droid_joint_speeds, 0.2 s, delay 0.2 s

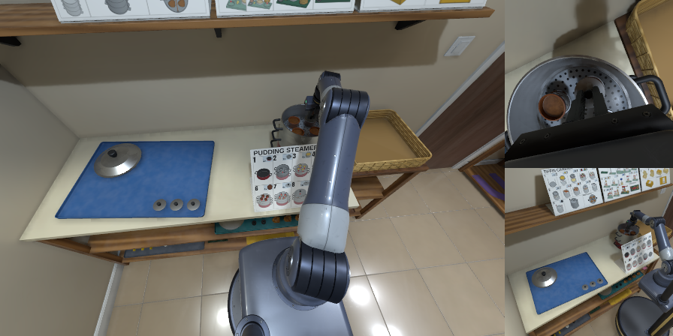R joints 20 66 37 4 60 -14, 730 -223 988, 29 -3 -96, -12 -99 0, 17. Torso joints 577. Base. Head -6 54. Camera 14 145 1593, 58 -6 -81, -10 -99 0

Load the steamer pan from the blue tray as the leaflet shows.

[0.00, -0.01, -0.01, 0.00, 0.02, 0.00, 0.73, 0.000, 0.000, 0.000, 0.00, 0.00, 0.00]
